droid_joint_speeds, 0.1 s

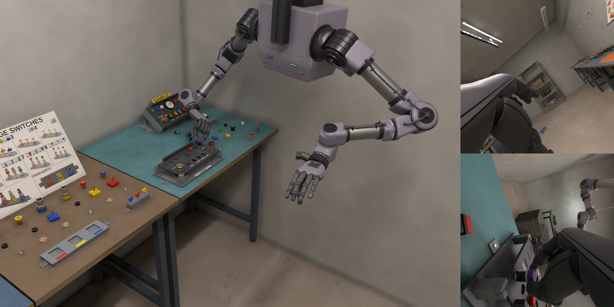R joints -40 49 81 -55 66 4, 217 -364 83, 54 36 -76, -37 91 17, 5, tips 15 32 124, 22 60 125, 5 45 63, -12 43 56, -28 40 50. L joints -38 49 137 141 54 -96, 378 374 228, 60 22 -77, -72 -26 -64, 96, tips 15 12 123, 26 -105 124, 5 -106 125, -16 -106 122, -40 -102 103. Torso joints 604. Base. Camera 1211 1053 981, -56 -67 -49, -77 64 1

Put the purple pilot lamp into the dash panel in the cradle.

[0.06, -0.03, -0.05, -0.04, 0.04, 0.01, 1.00, 0.000, 0.000, 0.000, 0.000, 0.000, 0.000, 0.000, 0.000, 0.000, 0.000, 0.000, 0.000, 0.000, 0.000, 0.000, 0.01, 0.00, 0.00, 0.01, 0.00, 0.00, 0.00, 0.000, 0.000, 0.000, 0.000, 0.000, 0.000, 0.000, 0.000, 0.000, 0.000, 0.000, 0.000, 0.000, 0.000, 0.000, 0.000, 0.000, 0.000, 0.00]
